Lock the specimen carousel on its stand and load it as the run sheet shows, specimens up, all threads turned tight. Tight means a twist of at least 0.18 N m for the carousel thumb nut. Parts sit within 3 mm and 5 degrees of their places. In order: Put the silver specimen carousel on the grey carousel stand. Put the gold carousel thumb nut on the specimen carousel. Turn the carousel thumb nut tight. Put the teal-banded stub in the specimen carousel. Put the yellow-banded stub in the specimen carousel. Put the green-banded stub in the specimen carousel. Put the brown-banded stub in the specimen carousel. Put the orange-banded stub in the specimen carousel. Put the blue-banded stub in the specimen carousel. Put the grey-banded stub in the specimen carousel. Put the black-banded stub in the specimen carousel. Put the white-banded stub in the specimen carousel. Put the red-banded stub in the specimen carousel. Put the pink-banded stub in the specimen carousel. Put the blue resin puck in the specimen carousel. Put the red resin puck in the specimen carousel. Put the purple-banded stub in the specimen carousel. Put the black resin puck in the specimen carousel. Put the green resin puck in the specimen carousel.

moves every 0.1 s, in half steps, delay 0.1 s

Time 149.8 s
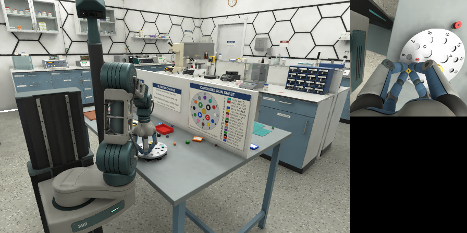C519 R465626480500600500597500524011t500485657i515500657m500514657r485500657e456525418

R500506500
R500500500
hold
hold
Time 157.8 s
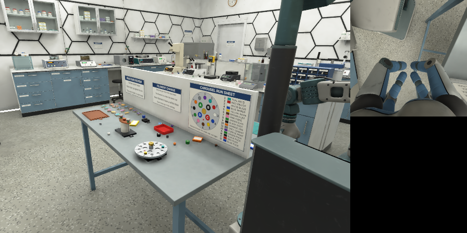C519 R610606437500600500489500599021t500480657i520500657m500520657r480500657e644525374

B532502532
B526501526
B521501518
B516501513
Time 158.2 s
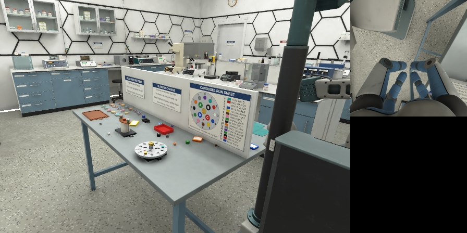C519 R611606445500600500480500598021t500480657i520500657m500520657r480500657e653525388

R502500500 B510501508
B505501503
B505501501
B512501501
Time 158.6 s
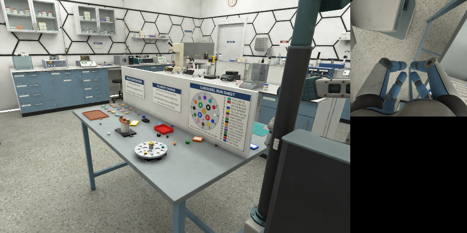C519 R613606448500600500477500597021t500480657i520500657m500520657r480500657e657525392

B523501500
B534500496
B543500492
B551499492
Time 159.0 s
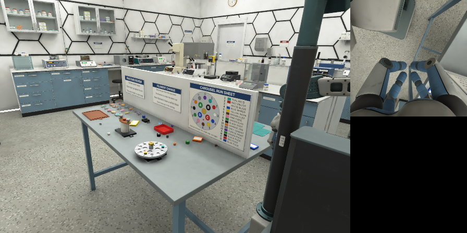C519 R621606455500600500475500597021t500480657i520500657m500520657r480500657e663525399

B557499492
B562499492
B565499494
R500500500 B566498494
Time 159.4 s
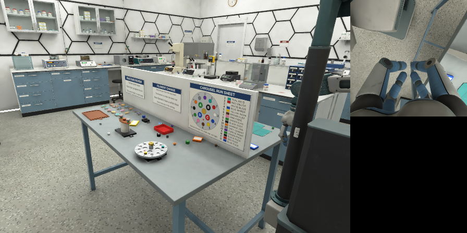C519 R641606471500600500476500597021t500480657i520500657m500520657r480500657e683525414

B565498495
B562498497
B558498499
B552498500
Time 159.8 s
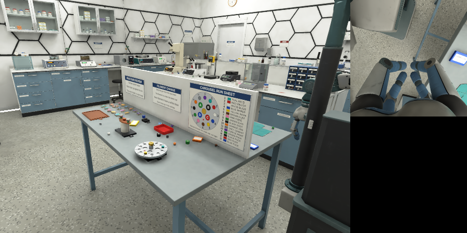C519 R664606489500600500477500597021t500480657i520500657m500520657r480500657e705525432

B545499502
B536499503
B526499502
B515499501
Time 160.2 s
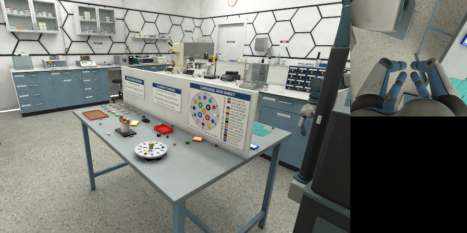C519 R679606501500600500477500597021t500480657i520500657m500520657r480500657e721525444

hold
hold
hold
hold
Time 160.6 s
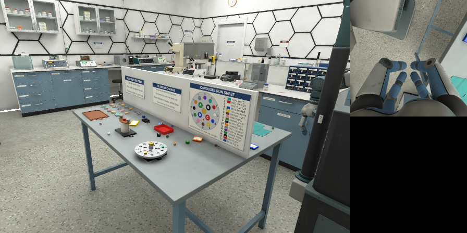C519 R680606502500600500477500597021t500480657i520500657m500520657r480500657e724525447

R501500508 B500500500
R499500520
R500500549
R501500579
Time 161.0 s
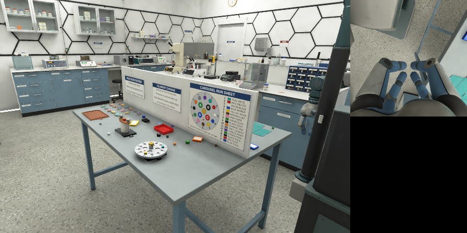C519 R680606505500600500477500597021t500480657i520500657m500520657r480500657e723525448

R499500606
R498500622
R499500630
R499502630
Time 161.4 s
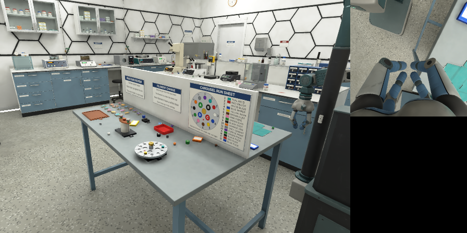C519 R680606524500600499477501597021t500480657i520500657m500520657r480500657e712524462

R499504630
R499508630
R499526630
R499546630
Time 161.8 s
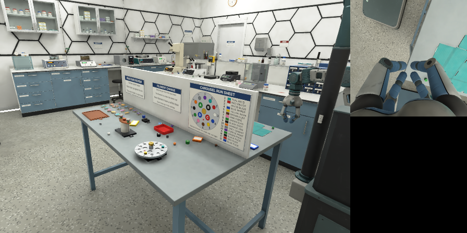C519 R681607555500600499477501597021t500480657i520500657m500520657r480500657e703530485

R499554630
R499550628
R497532616
R496514598
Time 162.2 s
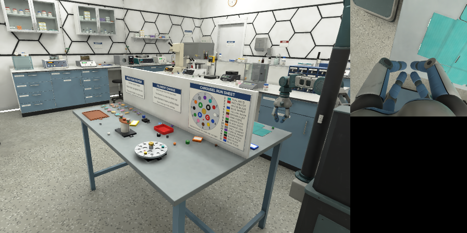C519 R681618582500600499477501597021t500480657i520500657m500520657r480500657e696545509

R496502563
R497500533e489550530
R500498512e498522512
Re503502504
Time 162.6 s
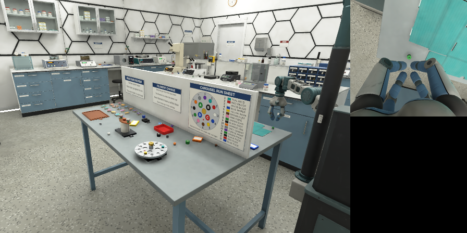C519 R681618593500600499477501597021t500480657i520500657m500520657r480500657e691561523

R498500500
R498500500500500500500
hold
hold
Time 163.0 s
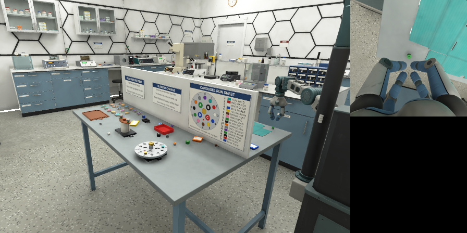C519 R681618594500600500477500597021t500480657i520500657m500520657r480500657e690562523

hold
R495504495
R492514487
R489532484e507470481
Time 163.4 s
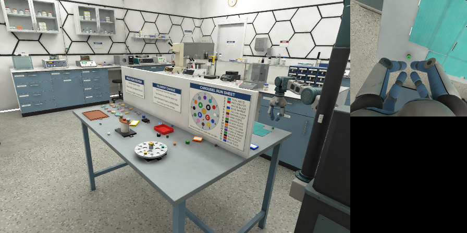C519 R680619593500600500477500597021t500480657i520500657m500520657r480500657e690562523

R491548483
R490556489
R497556496
R502540500
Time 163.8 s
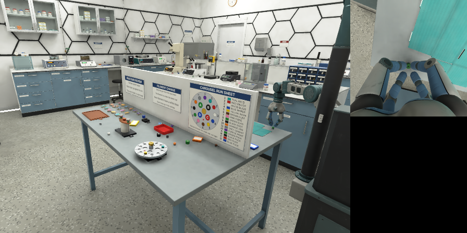C519 R678630591500600500477500597021t500480657i520500657m500520657r480500657e691558520

R500522500
hold
hold
hold
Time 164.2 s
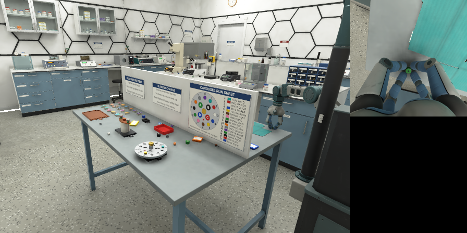C519 R679634591500600500477500597021t500480657i520500657m500520657r480500657e692559521

Rt500504500i495500500m500496500r504500500
hold
Rt500504500i495500500m500496500r504500500
Rt500504500i495500500m500495500r505500500
Rt500500501i499500500m500498500r500500501
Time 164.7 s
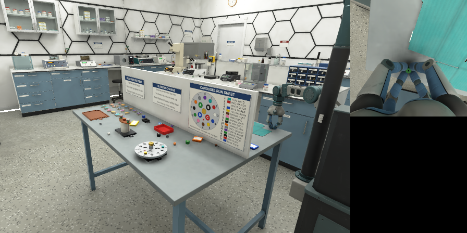C519 R679634591500600500477500597013t500484657i515500658m500516658r484500658e692559521

Rt500502499i495500498m500496498r504500498
Rt500505497i491500495m500491495r509500495
Ri490500495
Ri491500495
hold
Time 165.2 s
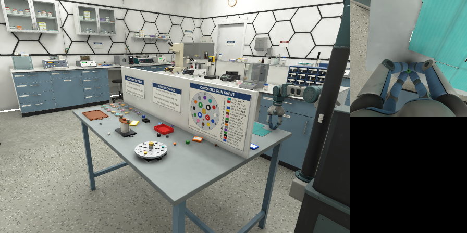C519 R679634591500600500477500597011t500485657i514500658m500515657r485500657e692559521

hold
R500492500
R500480498
R496452490500502500500
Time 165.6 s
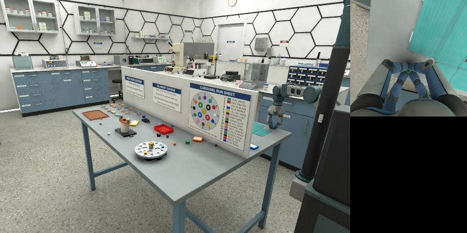C519 R679633591500600500477500597011t500485657i514500657m500515657r485500657e692559520

R492426479500506500500
R480414451500512500500
R469420420500520500500
R458444393500526500500
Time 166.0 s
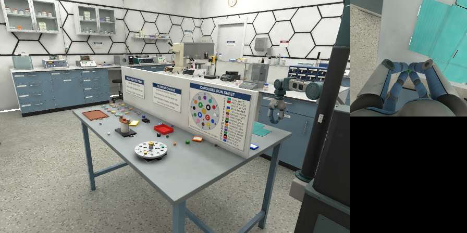C519 R676620586500600500481500598011t500485657i514500657m500515657r485500657e692551515

R454470380498530500500
R451488374498532500500
R449496375498532500500
R449500375498532500500
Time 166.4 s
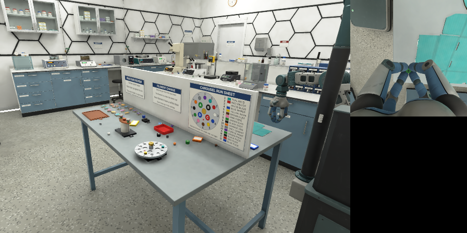C519 R667612562500600501502499600011t500485657i514500657m500515657r485500657e693534495

R449502375498532500500
R449502375498530502500
R449500375498530502500
R451500374498532500500
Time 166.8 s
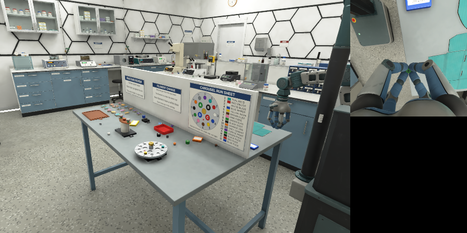C519 R656612536500600501525499597011t500485657i514500657m500515657r485500657e695526478

R449502375496532501500
R449502375496532501500
R449500375498532500500
R447500375498532500500
